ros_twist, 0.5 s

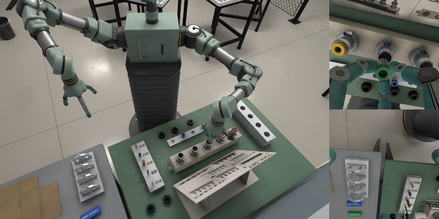R 397 -336 318, 0 0 -100, 0 100 0, 142, tips 0 -82 147, 71 41 147, -71 41 147. L 521 287 178, 0 0 -100, 93 -37 0, 19, tips 0 16 147, 16 -9 146, -16 -9 146. Base. Camera 981 32 1044, -59 2 -80, 3 100 1

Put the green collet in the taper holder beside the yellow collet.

right_twist: {linear: {x: 0.001, y: 0.000, z: 0.000}, angular: {x: 0.00, y: 0.00, z: 0.00}}
right_gripper: {position: 0.142}
right_thumb: {thumb_x: 0.000, thumb_y: 0.000, thumb_z: 0.000}
right_index: {index_x: 0.000, index_y: 0.000, index_z: 0.000}
right_middle: {middle_x: 0.000, middle_y: 0.000, middle_z: 0.000}
left_twist: {linear: {x: 0.000, y: -0.002, z: -0.059}, angular: {x: 0.00, y: 0.00, z: 0.00}}
left_gripper: {position: 0.004}
left_thumb: {thumb_x: 0.000, thumb_y: 0.000, thumb_z: 0.000}
left_index: {index_x: 0.000, index_y: 0.000, index_z: 0.000}
left_middle: {middle_x: 0.000, middle_y: 0.000, middle_z: 0.000}
cmd_vel: {linear: {x: 0.000, y: 0.000}, angular: {z: 0.000}}
